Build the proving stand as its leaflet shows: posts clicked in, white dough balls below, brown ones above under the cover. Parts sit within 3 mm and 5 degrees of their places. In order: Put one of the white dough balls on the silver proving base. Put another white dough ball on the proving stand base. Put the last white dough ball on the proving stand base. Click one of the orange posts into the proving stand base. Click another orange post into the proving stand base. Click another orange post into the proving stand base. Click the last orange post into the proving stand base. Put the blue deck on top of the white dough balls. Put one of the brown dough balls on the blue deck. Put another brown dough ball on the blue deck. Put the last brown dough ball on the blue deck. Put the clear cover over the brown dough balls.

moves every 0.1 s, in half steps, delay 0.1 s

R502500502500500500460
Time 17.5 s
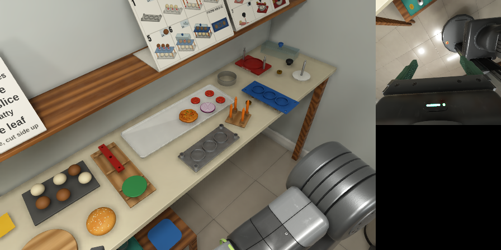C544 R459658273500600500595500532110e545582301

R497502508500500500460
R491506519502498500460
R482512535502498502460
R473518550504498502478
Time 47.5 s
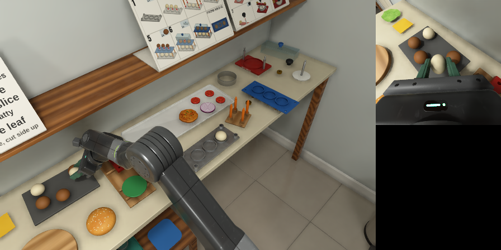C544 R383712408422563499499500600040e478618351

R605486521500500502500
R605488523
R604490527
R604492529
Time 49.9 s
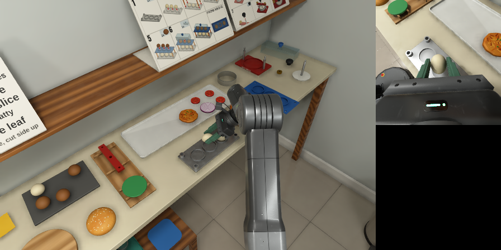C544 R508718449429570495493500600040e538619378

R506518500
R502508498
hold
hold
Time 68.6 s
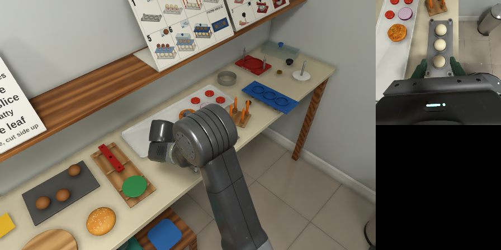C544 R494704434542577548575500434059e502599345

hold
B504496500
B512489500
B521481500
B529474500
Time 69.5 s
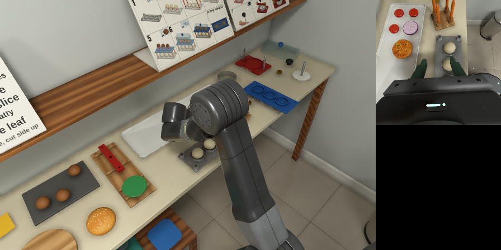C544 R506704462542577548575500434059e514599372

B548457500
B547458500
B545460500
B541463500
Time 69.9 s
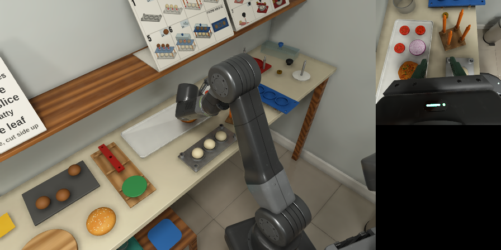C544 R517704488542577548575500434059e525599398

B536468500
B530474500
B522481500
B513488500
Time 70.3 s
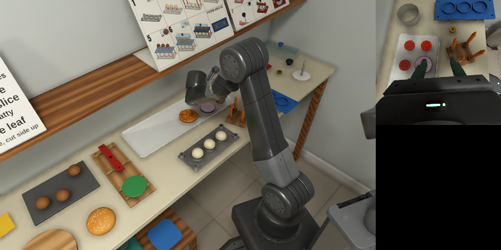C544 R524704505542577548575500434059e532599415

B505495500
hold
hold
hold
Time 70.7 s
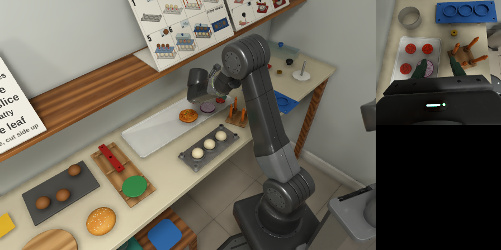C544 R525703506542577548575500434059e533599416

hold
hold
hold
R504494496498498502475
R509490493496494504500
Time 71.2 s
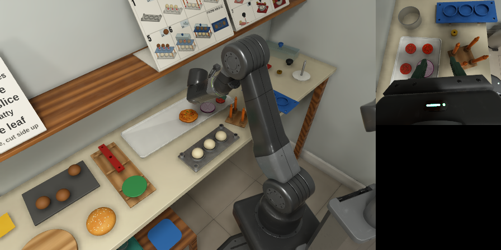C544 R525703506542577548576500435059e533599416

R517486487491490507500
R521482483487486509500
R527476480483482511500
R530476476481480513500
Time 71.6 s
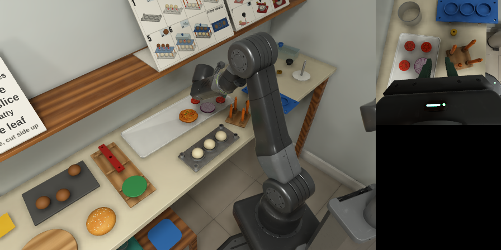C544 R529700503533583545581500441034e540594411

R534478472481482513500
R534480472479482513500
R536484470479480511500
R536488466479480509500
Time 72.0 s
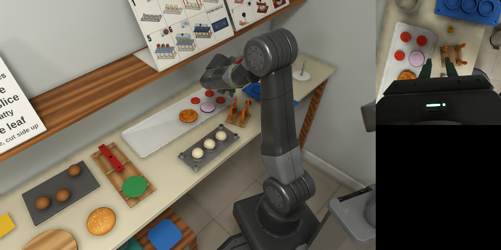C544 R536696498518591536589500454034e549589404

R538490464477480509500
R541494463475480508500
R540498465478480507500
R538502466480482507500
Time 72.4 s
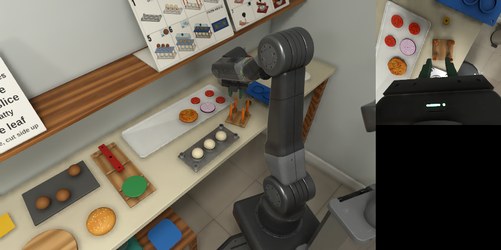C544 R544694490507597522595500469034e555587400

R532508470482486505500
R526516478486488503500
R517520485490492501500
R511520491494496500500
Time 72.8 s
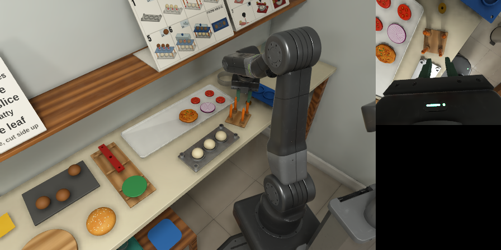C544 R551697484502599511598501479034e558587402

R504514496
R502508498
hold
hold
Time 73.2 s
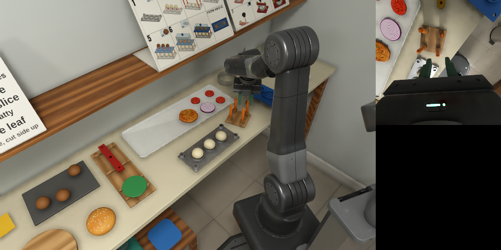C544 R552700484502600509598500480034e557588403

hold
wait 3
R500520500
R500544502
R498554502
